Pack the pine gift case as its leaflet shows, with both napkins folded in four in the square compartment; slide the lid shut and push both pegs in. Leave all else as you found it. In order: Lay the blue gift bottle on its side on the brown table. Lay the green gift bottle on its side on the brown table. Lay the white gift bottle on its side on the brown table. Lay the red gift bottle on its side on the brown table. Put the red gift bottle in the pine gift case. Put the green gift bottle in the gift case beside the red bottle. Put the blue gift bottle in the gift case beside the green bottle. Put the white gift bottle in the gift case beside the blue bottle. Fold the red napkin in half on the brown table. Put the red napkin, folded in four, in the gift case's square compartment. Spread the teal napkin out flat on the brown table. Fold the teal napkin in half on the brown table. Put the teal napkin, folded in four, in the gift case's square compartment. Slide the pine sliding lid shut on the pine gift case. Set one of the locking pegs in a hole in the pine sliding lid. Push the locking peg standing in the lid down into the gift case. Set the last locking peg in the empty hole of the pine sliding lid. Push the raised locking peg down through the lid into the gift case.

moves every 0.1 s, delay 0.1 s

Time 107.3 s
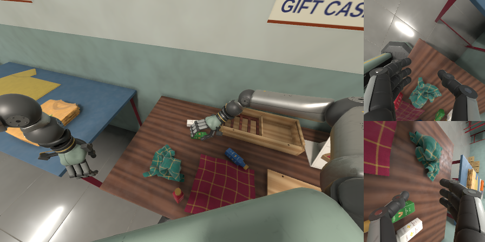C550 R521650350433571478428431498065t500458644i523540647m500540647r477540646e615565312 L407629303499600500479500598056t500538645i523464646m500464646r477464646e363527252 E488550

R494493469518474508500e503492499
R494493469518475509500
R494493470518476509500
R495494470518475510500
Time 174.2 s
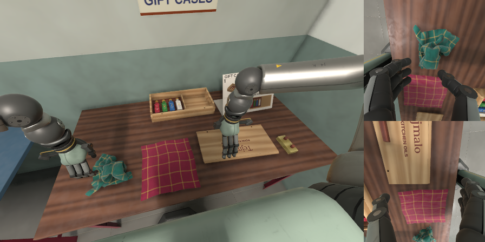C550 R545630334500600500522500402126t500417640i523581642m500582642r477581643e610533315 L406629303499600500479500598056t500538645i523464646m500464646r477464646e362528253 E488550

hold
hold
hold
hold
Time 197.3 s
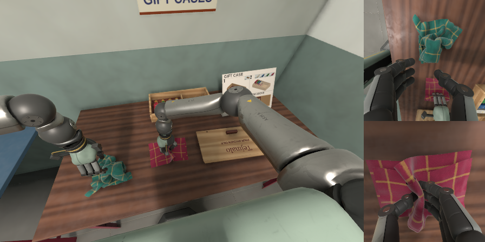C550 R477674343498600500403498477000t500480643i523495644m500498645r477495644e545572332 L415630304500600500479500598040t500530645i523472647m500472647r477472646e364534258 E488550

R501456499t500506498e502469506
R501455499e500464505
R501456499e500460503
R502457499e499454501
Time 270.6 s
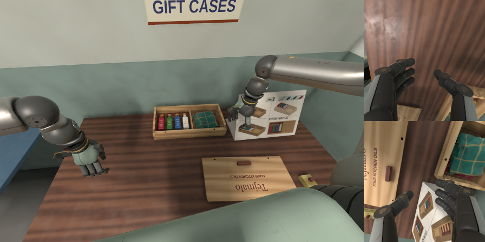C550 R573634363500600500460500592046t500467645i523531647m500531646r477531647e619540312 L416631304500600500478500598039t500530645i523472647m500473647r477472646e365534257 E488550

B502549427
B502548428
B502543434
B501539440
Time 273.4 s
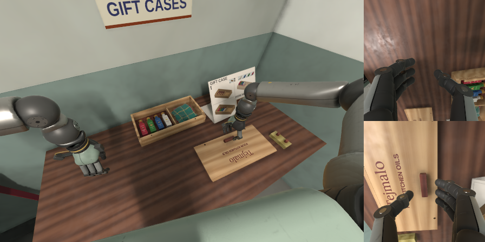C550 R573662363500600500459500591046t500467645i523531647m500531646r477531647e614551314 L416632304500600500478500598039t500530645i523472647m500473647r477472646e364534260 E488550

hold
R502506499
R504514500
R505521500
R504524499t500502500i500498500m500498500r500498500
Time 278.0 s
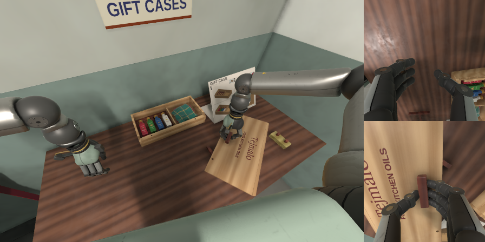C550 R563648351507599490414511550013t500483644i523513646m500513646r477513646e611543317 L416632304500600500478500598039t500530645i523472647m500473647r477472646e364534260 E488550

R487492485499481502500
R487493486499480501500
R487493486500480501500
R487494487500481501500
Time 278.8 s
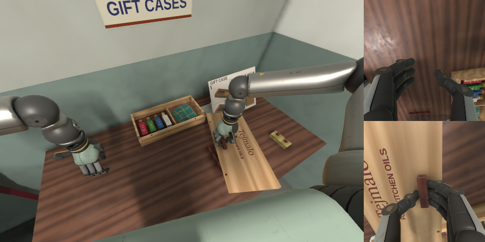C550 R551643339506600493401505489013t500483644i523513646m500513646r477513646e608538318 L416631305500600500478500598039t500530645i523472647m500473647r477472646e364534259 E488550

R487497491500481501500e489494507
R487498492500480501500e489496507
R487499492500480501500e489499507
R486499493500480501500e487497508
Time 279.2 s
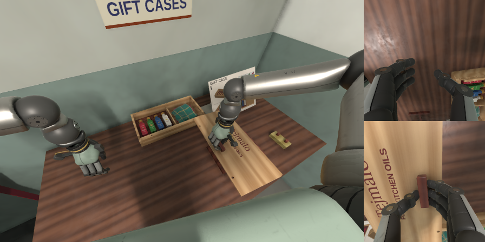C550 R546643336506600495408503460013t500483644i523513646m500513646r477513646e605537320 L416632305500600500478500598039t500530645i523472647m500473647r477472646e364534260 E488550

R486500494500481501500
R486500495500480501500
R486501495500480500500
R486501496501481500500
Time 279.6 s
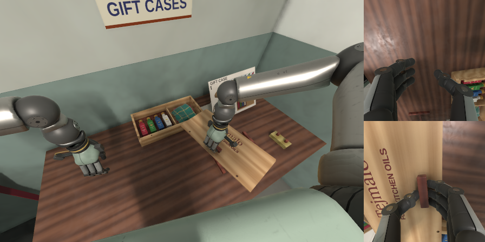C550 R539643334505600496424501434013t500483644i523513646m500513646r477513646e600536323 L416632305500600500478500598039t500530645i523472647m500473647r477472646e364534260 E488550

R486502497501481501500t500526487i500484492m500488495
R487503497501480501500
R486504498501480501500e484498507
R486504499500480500500e482498508
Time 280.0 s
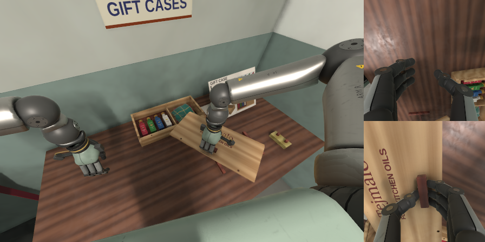C550 R533644332505600498447501415013t500483644i523512646m500513646r477513646e594536326 L416632304500600500478500598039t500530645i523472647m500473647r477472646e365534260 E488550

R486504500500480500500e482500508
R485504499501480501500e483501507
R486505500501481501500e484501506
R486505500501481501500e482502506
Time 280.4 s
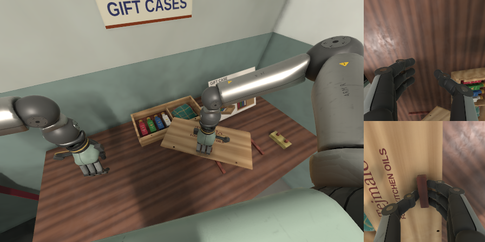C550 R527647332505600499471500404013t500483644i523512646m500513646r477513646e587536329 L416632304500600500478500598039t500530645i523472647m500473647r477472646e365534260 E488550

R486505500501480501500e483502506
R486505500501480501500e484502505
R486506500501480501500e483502504
R486505500501481500500
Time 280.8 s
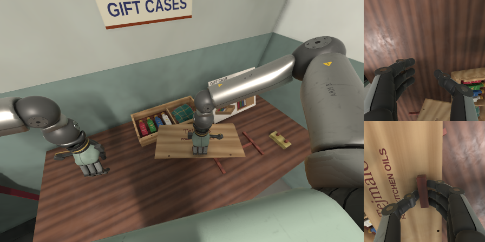C550 R520650333504600501504500400013t500483644i523512646m500513646r477513646e580537332 L416632305500600500478500598039t500530645i523472647m500473647r477472646e365534260 E488550

R486504501501481500500
R486505502501481501500
R486508506501483501500
R487510510501487501500
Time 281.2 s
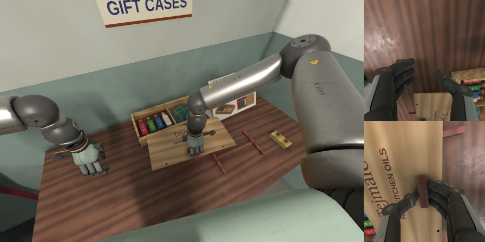C550 R514652334503600502533501406013t500483644i523512646m500513646r477513646e573537333 L416631304500600500478500598039t500530645i523472647m500473647r477472646e365533259 E488550

R489510512501493501500
R494507510
R498503506
hold
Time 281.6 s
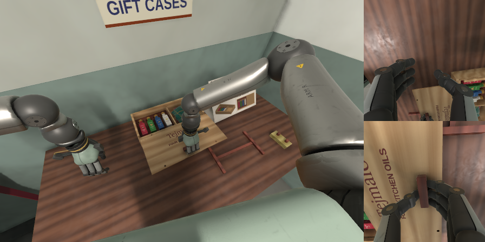C550 R509656338502600502545501411013t500483644i523512646m500513646r477513646e568539334 L416631304500600500478500598039t500530645i523472647m500473647r477472646e365533259 E488550

hold
hold
hold
hold
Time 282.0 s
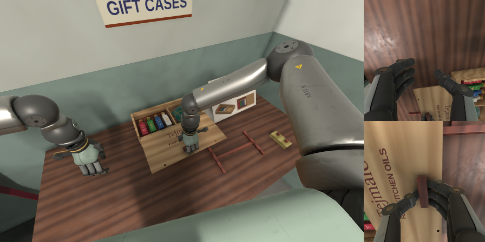C550 R508657339502600503544501410013t500483644i523512646m500513646r477513646e567540334 L416631304500600500478500598039t500530645i523472647m500473647r477472646e365533259 E488550

hold
R502499500
hold
R501499499
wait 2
R500501500
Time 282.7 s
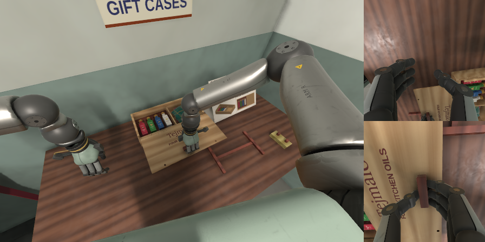C550 R509657339502600503544501410013t500483644i523512646m500513646r477513646e568540334 L416631304500600500478500598039t500530645i523472647m500473647r477472646e365533259 E488550

R499504502500500501500
R498507504499500501500
R497509506499501501500
R497509507
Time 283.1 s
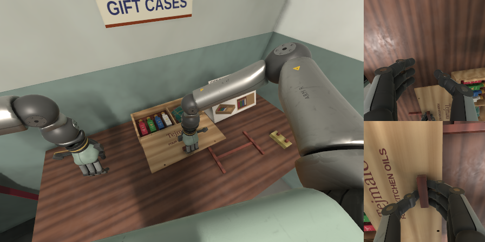C550 R508659340502600502544501410013t500483644i523512646m500513646r477513646e567542335 L416631304500600500478500598039t500530645i523472647m500473647r477472646e365533259 E488550

R496507508499500500500
R495503510
R495500511
R495499511501500501500
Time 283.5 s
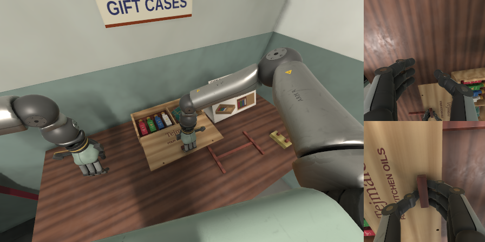C550 R506662344502600500544499410013t500483644i523512646m500513646r477513646e564544335 L416631304500600500478500598039t500530645i523472647m500473647r477472646e365533259 E488550

R495499513e492499501
R494500514
R494500515
R493500516
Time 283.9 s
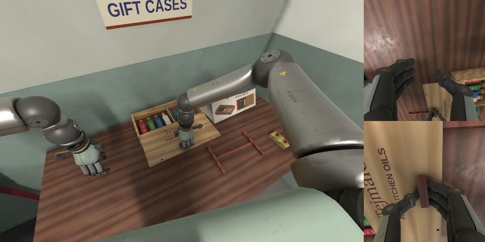C550 R503663349501600500544500410013t500483644i523513646m500513646r477514646e561545336 L416632305500600500478500598039t500530645i523472647m500473647r477472646e365534260 E488550

R492498518501500501500
R491499518
R491499518
R493500515501500500500
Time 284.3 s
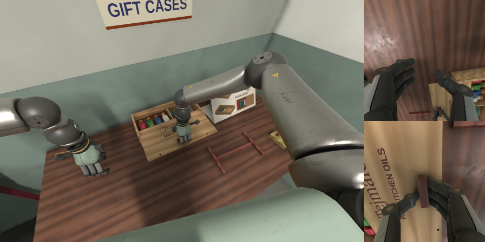C550 R499664357500600501544500410013t500483644i523513646m500513646r477514646e557547336 L416632305500600500478500598039t500530645i523472647m500473647r477472646e365534260 E488550

R495500511
R498500506
R500500502501500501500
hold
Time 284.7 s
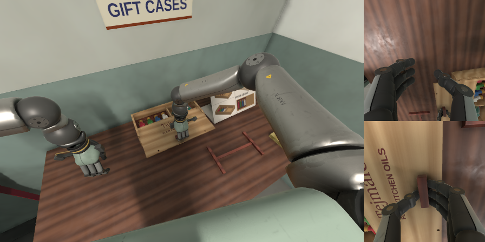C550 R497664362501600501544501410013t500483644i523513646m500513646r477514646e553548336 L416632305500600500478500598039t500530645i523472647m500473647r477472646e365534260 E488550

hold
R499501504t500520492i500487495m500491497r500489496
R495501511t500507498i500496499m500497499r500496499
R491501519t500499500i500500501m500501500r500501500
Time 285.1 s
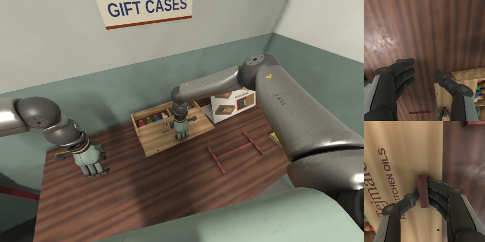C550 R496664362500600502544501410013t500483644i523513646m500513646r477514646e553548336 L416632304500600500478500598039t500530645i523472647m500473647r477472646e365534260 E488550

R489501525i500501500
R487501528t500499500e477516499
R488501527t500499500i500500499m500500499r500500499
R489500526t500499500i500501500m500501500r500501500
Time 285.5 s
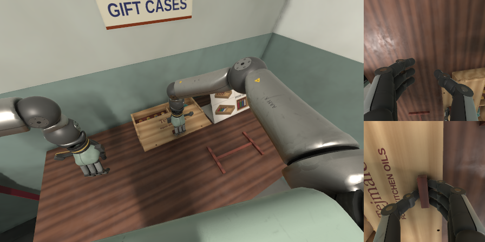C550 R492663371500600501544501410017t500481645i523515647m500516646r477516647e545551335 L416632305500600500478500598039t500530645i523472647m500473647r477472646e365534260 E488550

R489500526501500500500t500498500i500501500r500501500
R489500525i500500499
R490500524t500500499
R493501518t500502499e467523486
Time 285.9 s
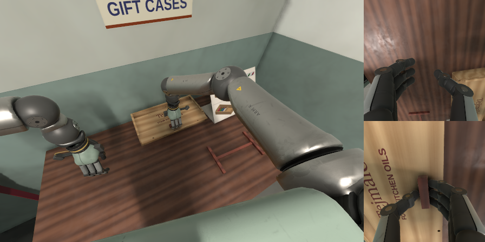C550 R486663382500600501544501410019t500480645i523516646m500517646r477517646e532556332 L416631304500600500478500598039t500530645i523472647m500473647r477472646e365534260 E488550

R496500512t500502500e474520487
R499500507t500501500i500499500e480515490
R500501504r500499500
R501500502
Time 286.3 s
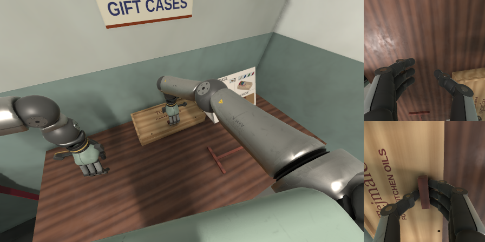C550 R483662390500600501544501410018t500481644i523516646m500517646r477518646e522563327 L416632304500600500478500598039t500530645i523472647m500473647r477472646e365534260 E488550

Ri500498500m500498499r500498500
Rr500497500
Ri500496499m500497499
Rt500498500i500498499m500498499r500498500
R502499499t500494500i500504499m500503499r500504499
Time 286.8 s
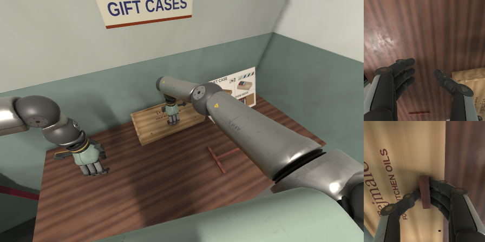C550 R482662390499600501544501410020t500481644i523518646m500518646r477519647e520564327 L416632305500600500478500598039t500530645i523472647m500473647r477472646e365534260 E488550

R501497499t500493501i500507500m500506500r500506500
R501491499t500494501i500508500m500507500r500507500
R502484498501500500500i500505500r500504500
R502477497i500502500m500502500
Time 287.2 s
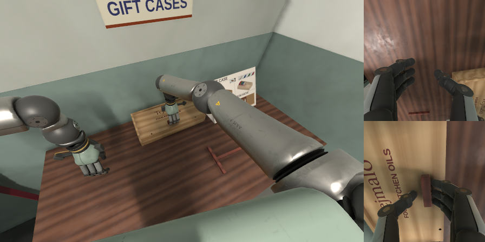C550 R482660390500600502544502410032t500475645i523524646m500524646r477525647e520563326 L416632304500600500478500598039t500530645i523472647m500473647r477472646e365534259 E488550

R503474497t500498500
R502476497i500500501
R502480497
R502488497
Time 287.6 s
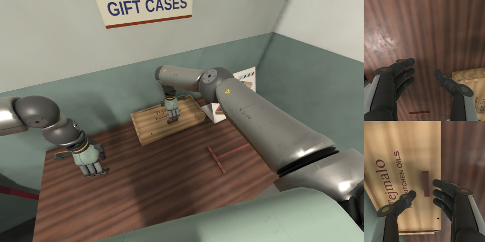C550 R482650390500600503544502410035t500473645i523526646m500526646r477526647e525554330 L416632304500600500478500598039t500530645i523472647m500473647r477472646e365534259 E488550

hold
hold
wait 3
R502499497
hold
